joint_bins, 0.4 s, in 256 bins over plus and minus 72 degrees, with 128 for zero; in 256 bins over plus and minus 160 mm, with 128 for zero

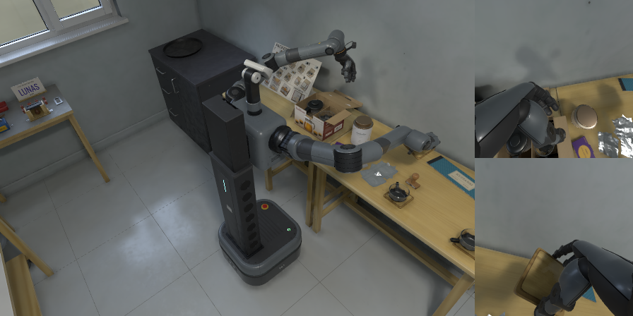R joints 30 114 -42 102 114 -24 21, 583 -518 954, 27 28 -92, 95 -25 20, 65, tips 17 -9 123, 29 101 125, 6 45 64, -14 43 57. L joints 95 36 -55 80 88 -92 89, 612 -63 1095, -31 -45 -84, -88 -19 43, 36, tips 17 -20 124, 26 -72 124, 6 -73 125, -13 -40 66. Torso joints 532. Base. Camera -652 -1008 2055, 36 63 -69, 80 -58 -11

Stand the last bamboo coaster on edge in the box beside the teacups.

127 135 119 151 48 145 225 133 127 128 127 128 128 128 128 128 128 128 128 128 126 127 125 133 126 132 134 97 128 127 128 128 128 128 128 128 128 128 128 128 129 128 128 128
